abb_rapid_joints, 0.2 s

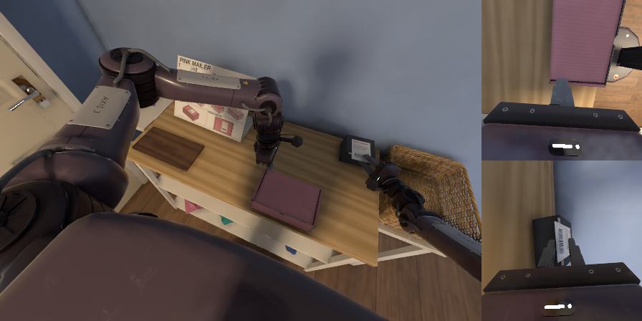R joints 58 38 -110 47 33 18 9, 720 -254 85, 81 53 -26, 29 3 96, 24. L joints 90 33 -103 95 -67 3 63, 489 85 147, 0 -18 -98, -100 -1 0, 0. Torso joints 800. Base. Camera 122 29 700, 51 24 -82, 42 -91 0
T_ROB_R: MoveAbsJ [58.0,38.1,-110.0,46.6,32.6,18.2,9.2], vmax, fine, tool0;
T_ROB_R: g_MoveTo 24.3;
T_ROB_L: MoveAbsJ [89.7,32.6,-103.3,94.9,-67.5,3.1,62.7], vmax, fine, tool0;
T_ROB_L: g_MoveTo 0.0;
Set_torso [800.4];
Set_base [0.0,0.0,0.0];

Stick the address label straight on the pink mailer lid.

T_ROB_R: MoveAbsJ [58.1,38.2,-110.0,46.8,32.6,18.2,9.3], vmax, fine, tool0;
T_ROB_R: g_MoveTo 0.3;
T_ROB_L: MoveAbsJ [89.7,32.6,-103.3,94.8,-67.4,3.1,62.7], vmax, fine, tool0;
T_ROB_L: g_MoveTo 0.3;
Set_base [-0.1,-0.1,0.0];
